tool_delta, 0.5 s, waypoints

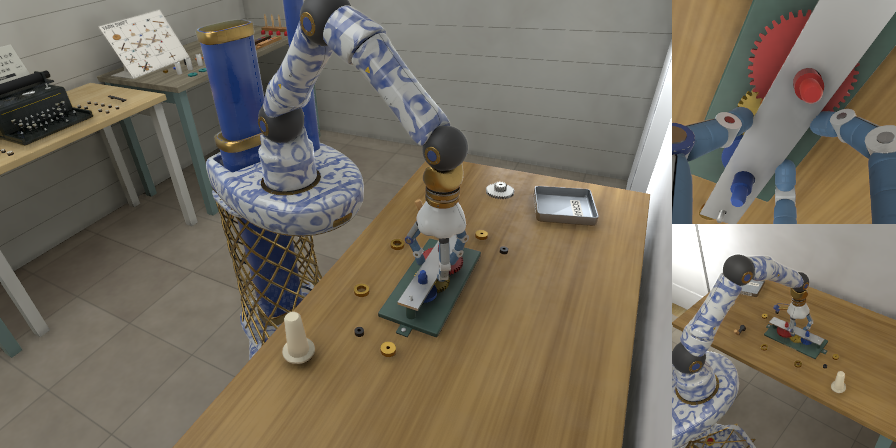R 152 606 715, 0 100 0, 86 0 -52, 49, tips 0 -35 147, 26 17 146, -26 17 146. Base. Camera 1504, -5 57 82, 100 8 0

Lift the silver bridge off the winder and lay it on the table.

R500500467500500500485t500507498i499495499m503495499 B500500500
